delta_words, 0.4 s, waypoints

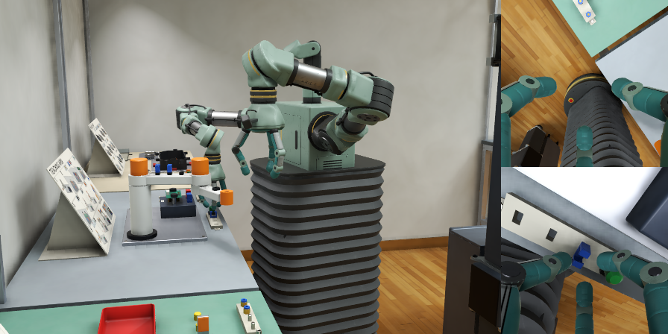R -136 473 1845, 0 100 0, -19 0 98, 30, tips 0 -23 146, 20 11 146, -20 11 147. L 28 223 1187, 0 100 0, -100 0 -10, 62, tips 0 38 146, 34 -19 147, -34 -19 147. Base. Camera 522, 0 18 98, 100 1 0

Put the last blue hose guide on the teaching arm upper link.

R left 1 down 23 close 7t500503499i496498498m505497497 L right 0 close 1t500500500i500500499m500501500 B500500500
